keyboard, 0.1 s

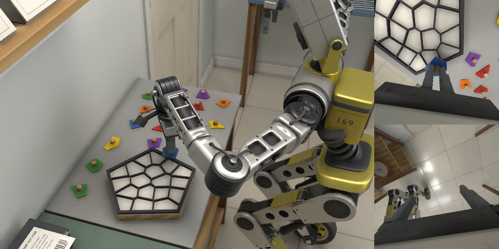R 347 749 1540, 0 100 0, 44 0 90, 110. L -50 809 862, 0 100 0, -27 0 96, 15. Base. Camera 901, 0 64 77, 100 0 0

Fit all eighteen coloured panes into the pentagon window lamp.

L> a10 s10 q9 x15
